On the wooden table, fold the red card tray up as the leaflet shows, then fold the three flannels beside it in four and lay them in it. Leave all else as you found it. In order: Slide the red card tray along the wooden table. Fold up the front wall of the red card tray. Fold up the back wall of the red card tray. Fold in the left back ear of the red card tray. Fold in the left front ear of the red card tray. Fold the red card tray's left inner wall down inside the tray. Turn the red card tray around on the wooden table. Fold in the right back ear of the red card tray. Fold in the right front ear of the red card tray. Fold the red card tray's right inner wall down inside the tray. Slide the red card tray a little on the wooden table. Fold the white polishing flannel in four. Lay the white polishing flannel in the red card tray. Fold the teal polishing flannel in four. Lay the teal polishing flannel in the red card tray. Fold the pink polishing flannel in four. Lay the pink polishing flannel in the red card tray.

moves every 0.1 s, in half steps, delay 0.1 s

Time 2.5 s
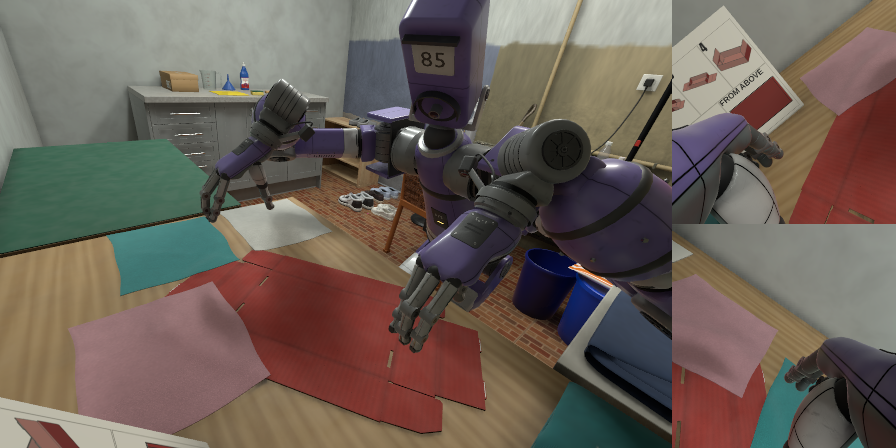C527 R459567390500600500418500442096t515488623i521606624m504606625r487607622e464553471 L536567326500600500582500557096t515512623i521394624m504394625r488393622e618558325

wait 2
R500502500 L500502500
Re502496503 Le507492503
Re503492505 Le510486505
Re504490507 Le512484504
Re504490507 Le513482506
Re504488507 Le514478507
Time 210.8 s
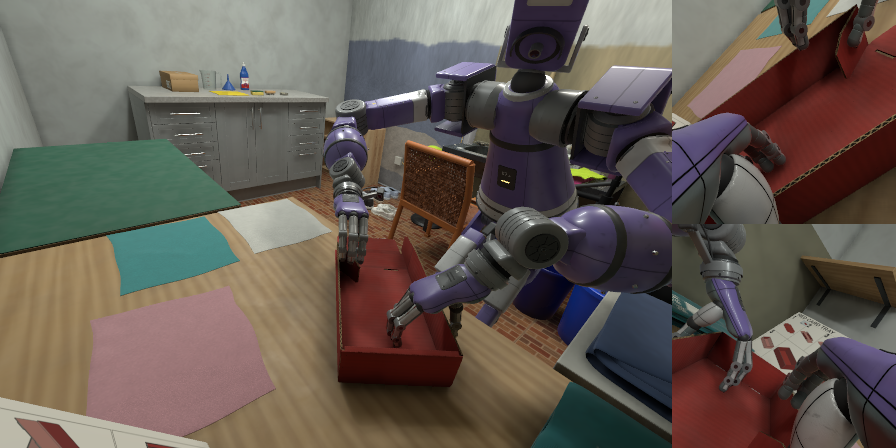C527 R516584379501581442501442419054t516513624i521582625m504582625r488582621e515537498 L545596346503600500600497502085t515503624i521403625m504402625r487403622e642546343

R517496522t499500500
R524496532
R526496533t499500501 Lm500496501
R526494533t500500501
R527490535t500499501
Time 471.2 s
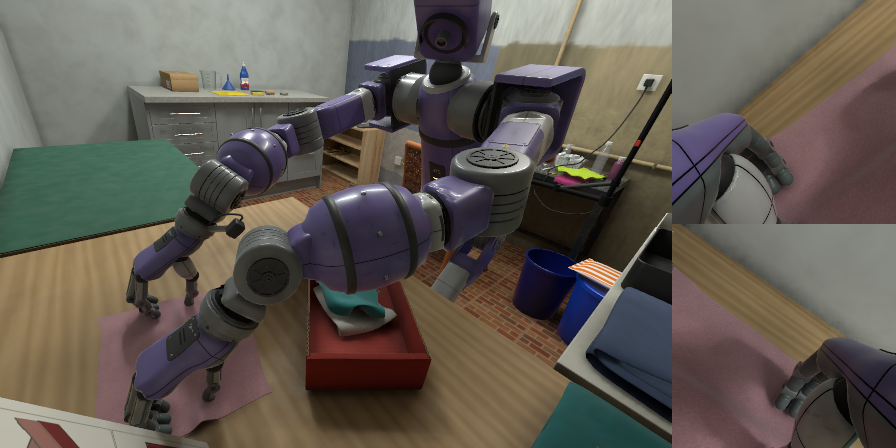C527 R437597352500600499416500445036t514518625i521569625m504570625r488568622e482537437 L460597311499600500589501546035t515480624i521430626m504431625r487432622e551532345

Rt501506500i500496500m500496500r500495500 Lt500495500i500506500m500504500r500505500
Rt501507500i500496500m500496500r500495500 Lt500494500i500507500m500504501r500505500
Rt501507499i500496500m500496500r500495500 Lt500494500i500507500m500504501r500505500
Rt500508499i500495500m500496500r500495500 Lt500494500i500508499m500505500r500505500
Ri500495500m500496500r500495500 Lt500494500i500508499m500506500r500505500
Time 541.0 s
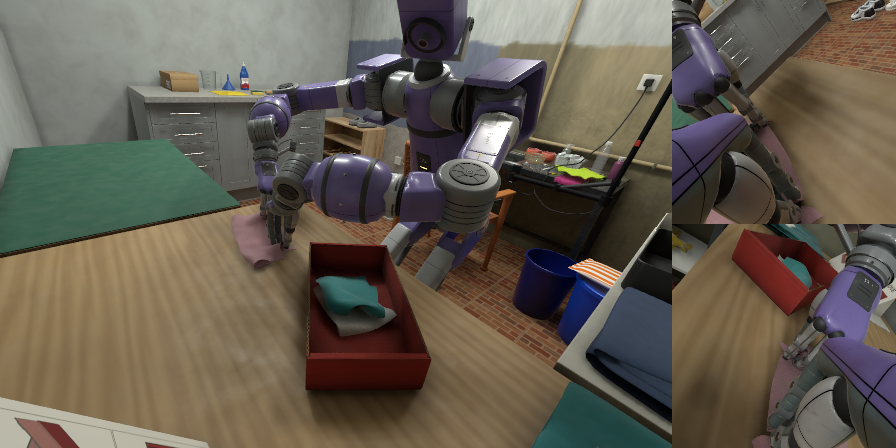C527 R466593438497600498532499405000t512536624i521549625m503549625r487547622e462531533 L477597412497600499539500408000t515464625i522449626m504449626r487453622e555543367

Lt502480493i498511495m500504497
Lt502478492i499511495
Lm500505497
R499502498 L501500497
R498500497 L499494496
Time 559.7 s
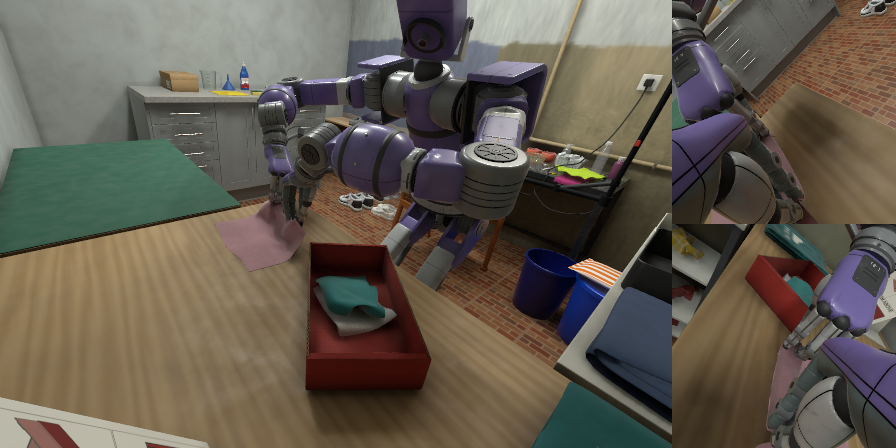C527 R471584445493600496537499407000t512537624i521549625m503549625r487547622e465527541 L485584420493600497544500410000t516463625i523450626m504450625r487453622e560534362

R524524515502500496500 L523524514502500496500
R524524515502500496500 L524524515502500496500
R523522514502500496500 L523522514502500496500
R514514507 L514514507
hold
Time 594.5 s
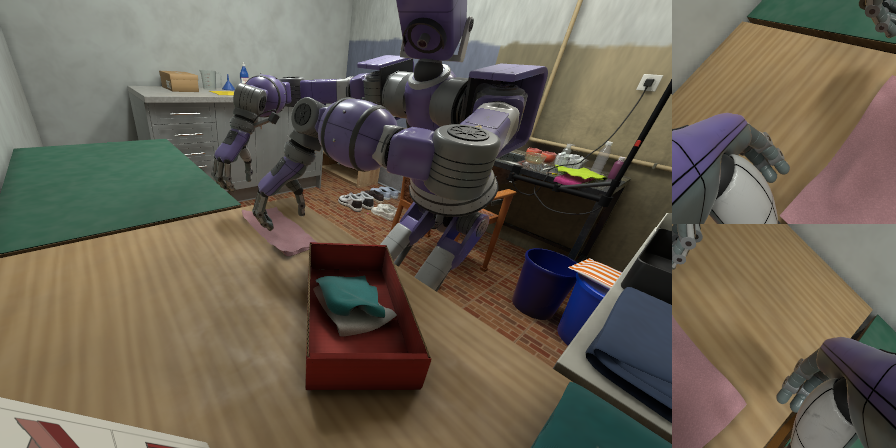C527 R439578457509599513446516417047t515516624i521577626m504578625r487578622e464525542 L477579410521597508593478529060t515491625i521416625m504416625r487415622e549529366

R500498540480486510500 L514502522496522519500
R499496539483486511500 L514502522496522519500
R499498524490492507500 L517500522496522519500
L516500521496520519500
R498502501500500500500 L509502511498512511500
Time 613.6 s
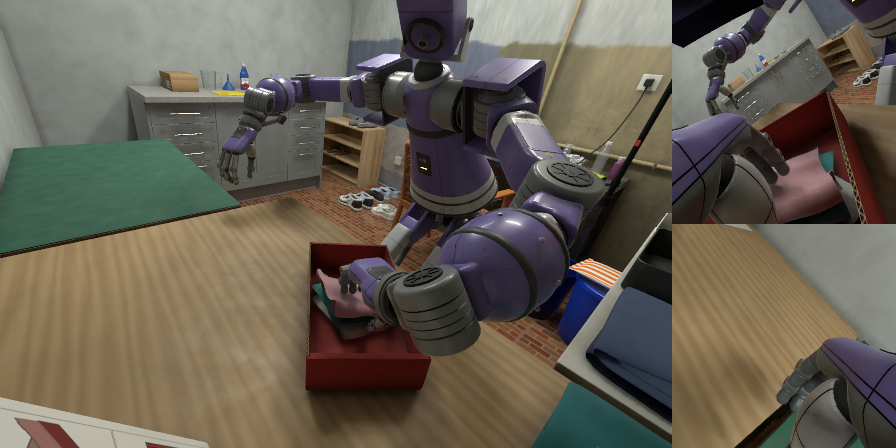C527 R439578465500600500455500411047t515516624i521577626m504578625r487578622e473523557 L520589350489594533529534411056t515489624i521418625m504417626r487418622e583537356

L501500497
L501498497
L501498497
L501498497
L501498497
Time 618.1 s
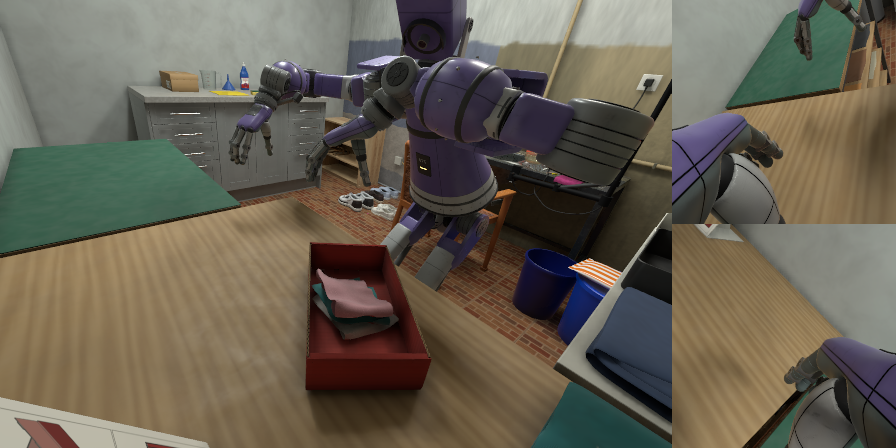C527 R448563469500600500449500414096t515488623i521605625m504606625r487606622e478519563 L506554409500600500598500483096t515512623i521394624m504394626r487394622e584516353

hold
hold
hold
hold
hold
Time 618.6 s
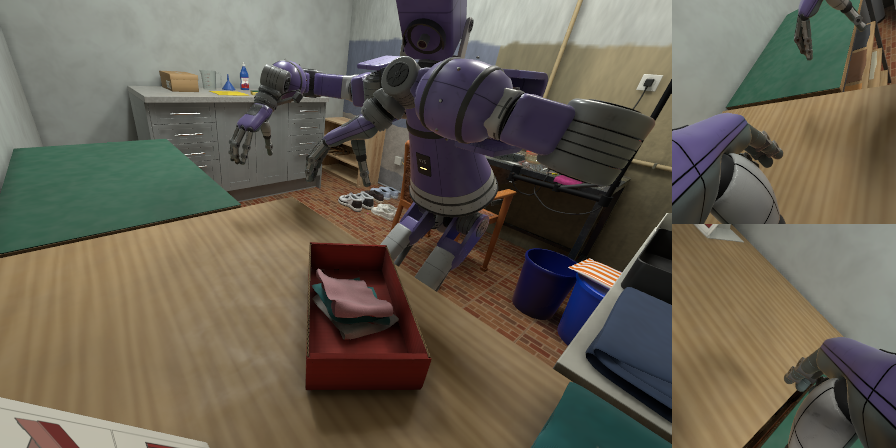C527 R448563469500600500449500414096t515488623i521605625m504606625r487606622e478519563 L506554409500600500598500483096t515512623i521394624m504394626r487394622e584516353

hold
hold
hold
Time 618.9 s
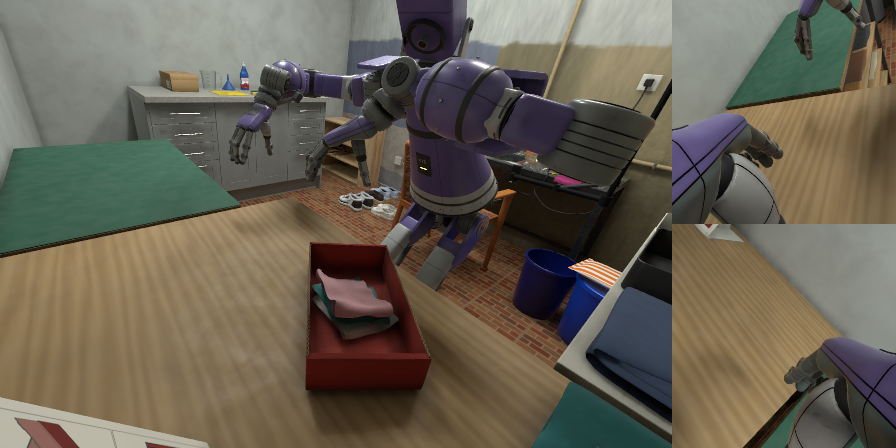C527 R448563469500600500449500414096t515488623i521605625m504606625r487606622e478519563 L506554409500600500598500483096t515512623i521394624m504394626r487394622e584516353

hold
hold
hold
hold
hold
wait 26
done
